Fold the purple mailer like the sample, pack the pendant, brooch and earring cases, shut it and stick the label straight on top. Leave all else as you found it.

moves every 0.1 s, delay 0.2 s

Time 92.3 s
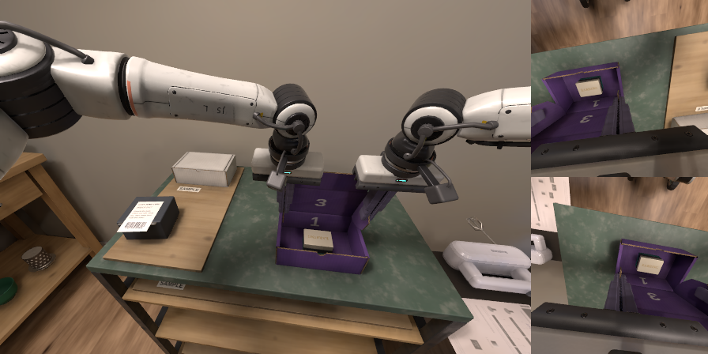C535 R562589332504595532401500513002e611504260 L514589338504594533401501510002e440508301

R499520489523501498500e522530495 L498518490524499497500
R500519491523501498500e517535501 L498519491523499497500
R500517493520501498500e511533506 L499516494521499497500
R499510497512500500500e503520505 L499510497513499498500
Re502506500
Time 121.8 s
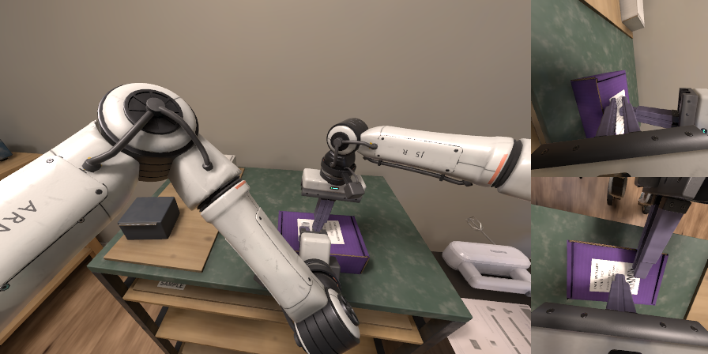C534 R537606339492600502401492510000e594532283 L527603333509546588505411546012e471522301

R536504497 L496508501
R522505499 L495498500498499502500
R507505500 L493488498
L484488497
R501505500 L474496497
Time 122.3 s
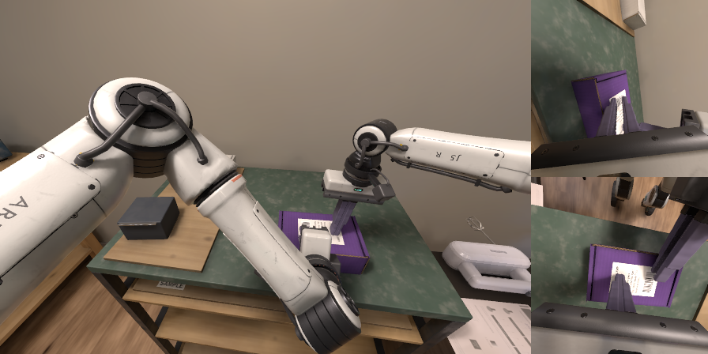C535 R549606336492600501401492510000e602532279 L526600333508550586508413549014e468519301

L468502498
R502504501500500499500 L470504498e483493503
R504501503499500496500 L482512499
R506497506499500493500 L495519500
R505499512499500495500 L500515501
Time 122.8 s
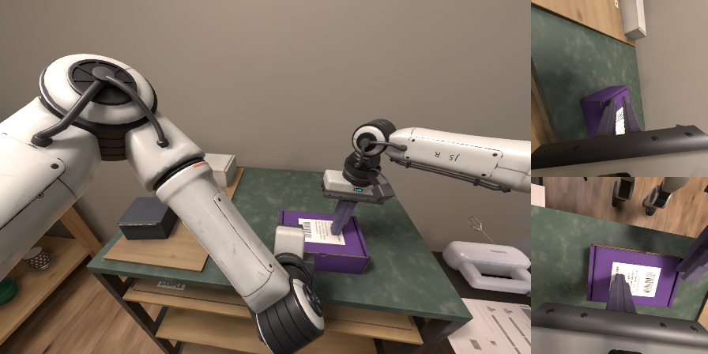C535 R549606337494600501401494510000e600531280 L512601331508550586508413549014e460517303

R500503515
R487506512
R473504508
R465503505
R462503504
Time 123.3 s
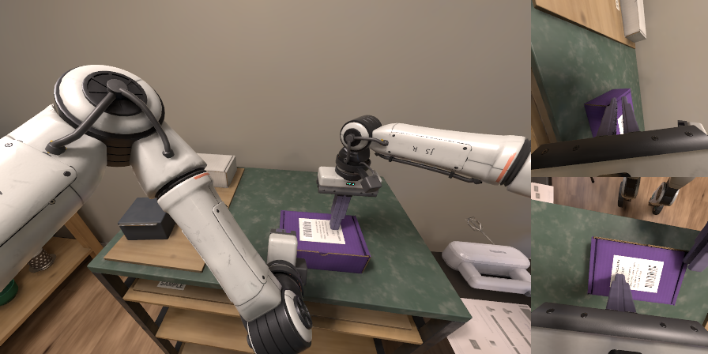C534 R547606342500600500401500511000e591532285 L512603332508547588508412547011e461519303

R462503504
R464503501 L500512500496501501500
R475503481
R490503462
R511503468
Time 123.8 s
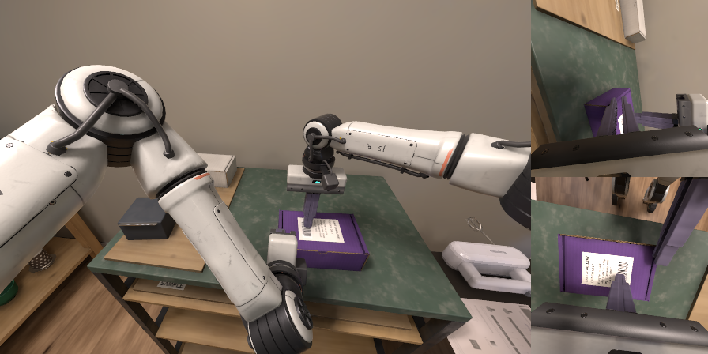C534 R529606343501600500401500511000e581532288 L512603332507548588508412547011e462519303

R527504485
R535503495
R538503497
R540503498
R538503499e524499486
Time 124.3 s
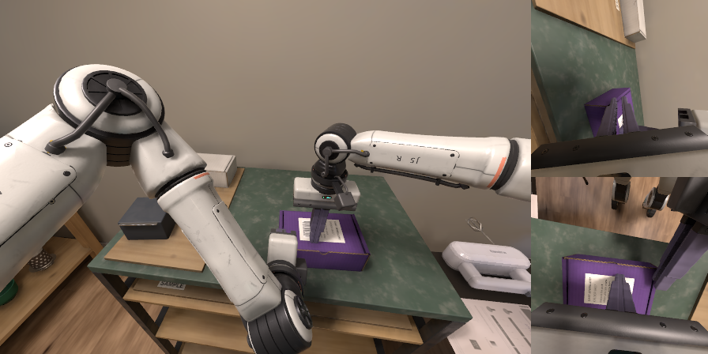C534 R537606331499600500401499510000e597531282 L512603332508548588508412547011e462519303

R525503500e512496492
Re504498497
hold
hold
R505477505 L497497501494500501500
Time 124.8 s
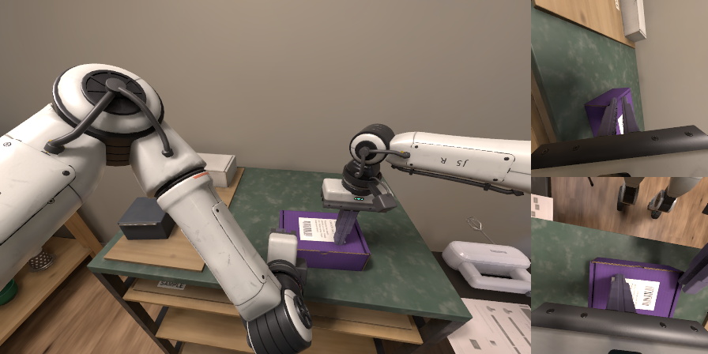C534 R549606330499600500401499510000e603530278 L512603332508548588507412547011e461519303

R511453507500500499540 L493483503490501500540
R522447505500500499540 L484474506483502496540
R534455501500500500540 L476475507475504492540
R542468497500500500540 L473479509470505490540
R543479493500500500540 L473481510470505490540
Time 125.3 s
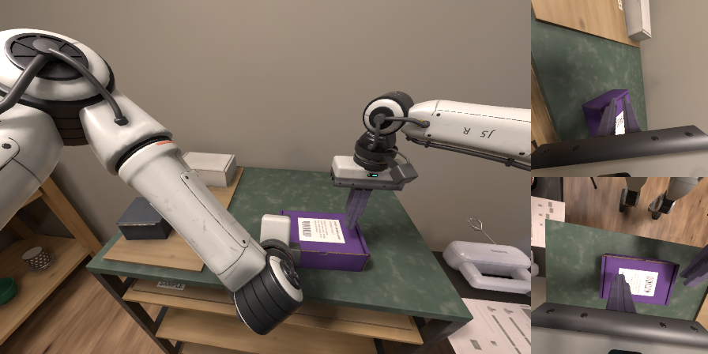C535 R557588331500600500401500510003e607522273 L507595333512564576506423563014e435507300

R535487492500500500524 L475482509473505490525
R526491495 L477484508476505491500
R513496498499500499500 L482489507481504493500
R504499500 L487494504486503496500
L493497501493501498500
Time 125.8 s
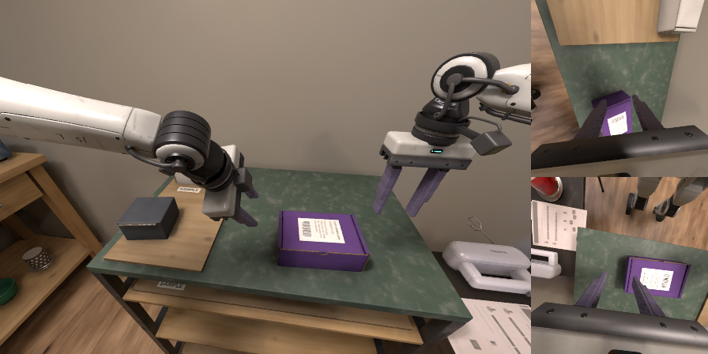C535 R575579328499600500401499510060e615520265 L493585338531588535502463593060e402510289

hold
hold
L500501500
hold
hold
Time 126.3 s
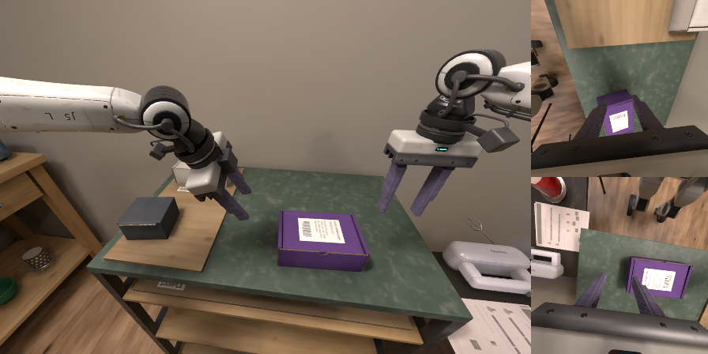C535 R575578328500600500401500510060e615520265 L490584338535590526503471596060e400512289

hold
hold
hold
hold
hold
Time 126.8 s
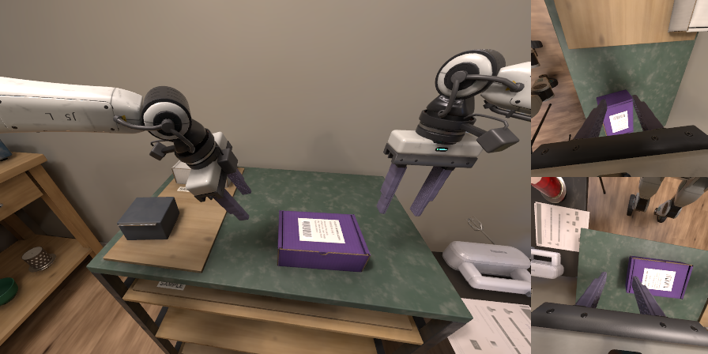C535 R575578328500600500401500510060e615520265 L490584338535590526503471596060e400512289

hold
hold
hold
hold
hold
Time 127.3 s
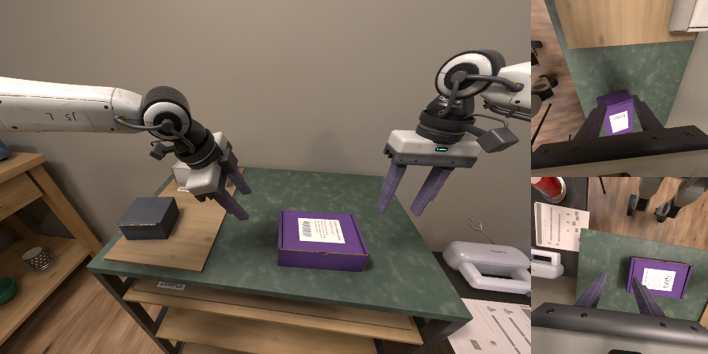C535 R575578328500600500401500510060e615520265 L490584338535590526503471596060e400512289

done
